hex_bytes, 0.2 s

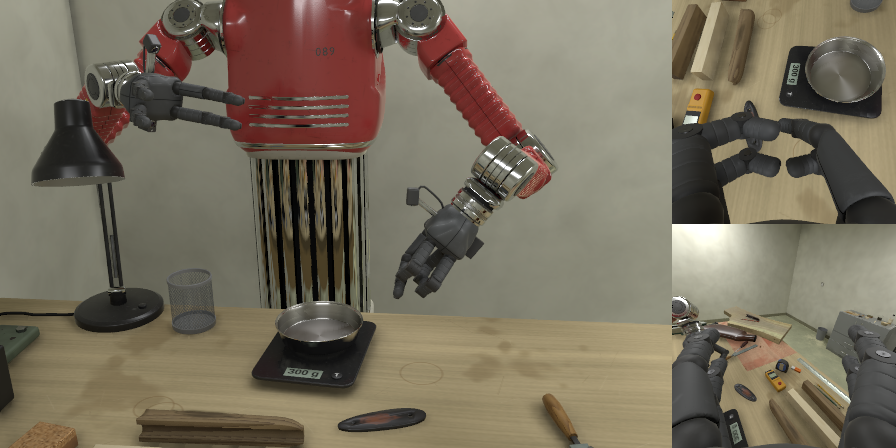R -210 184 1017, 67 7 -74, -72 -19 -67, 126, tips 18 -74 147, 18 74 147, -18 74 147, -18 -74 147. L 83 462 997, -65 76 -9, 6 16 98, 0, tips 0 0 147, 18 -11 108, -18 -11 108, -18 11 108. Camera 624, -1 33 94, 100 3 0

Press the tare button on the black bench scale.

80080080080080080000080080080080080080080080080080080080081B7E594A71D74F861FFF800800800800800800800800800800800800
